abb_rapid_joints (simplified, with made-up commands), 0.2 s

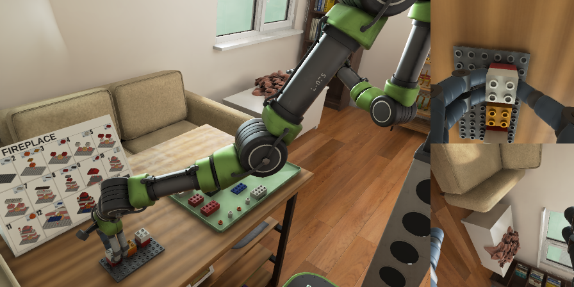R joints 25 -5 115 0 -89 -13, 537 -411 269, 84 -23 -50, 50 -4 86, 126, tips 0 -75 146, 12 74 147, -12 74 147. L joints 48 20 54 35 -51 115, 463 585 44, -4 1 -100, 100 1 -4, 25, tips 0 20 144, 12 -22 146, -12 -22 146. Torso joints 747. Base. Camera -146 858 751, 58 -64 -50, -72 -69 4
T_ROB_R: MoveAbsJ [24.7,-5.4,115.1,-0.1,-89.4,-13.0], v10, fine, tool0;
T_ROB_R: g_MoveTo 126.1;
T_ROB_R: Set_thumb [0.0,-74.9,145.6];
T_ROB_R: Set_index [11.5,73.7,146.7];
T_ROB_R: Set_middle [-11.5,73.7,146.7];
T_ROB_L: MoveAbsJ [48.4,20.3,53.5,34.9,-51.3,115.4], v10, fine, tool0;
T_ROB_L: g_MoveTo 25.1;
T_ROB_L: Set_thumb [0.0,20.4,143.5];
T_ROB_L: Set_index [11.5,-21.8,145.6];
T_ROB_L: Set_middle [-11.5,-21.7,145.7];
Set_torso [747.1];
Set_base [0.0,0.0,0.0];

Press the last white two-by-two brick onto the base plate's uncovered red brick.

T_ROB_R: MoveAbsJ [24.5,-5.3,115.2,-0.2,-89.6,-12.8], v10, fine, tool0;
T_ROB_R: Set_thumb [0.0,-74.8,145.6];
T_ROB_R: Set_index [11.5,73.6,146.8];
T_ROB_R: Set_middle [-11.5,73.6,146.8];
T_ROB_L: MoveAbsJ [48.4,20.3,52.9,35.0,-51.2,115.1], v30, fine, tool0;
T_ROB_L: g_MoveTo 10.4;
T_ROB_L: Set_thumb [0.0,8.3,139.4];
T_ROB_L: Set_index [11.5,-12.0,142.6];
T_ROB_L: Set_middle [-11.5,-11.9,142.7];
Set_base [0.1,-0.1,0.0];
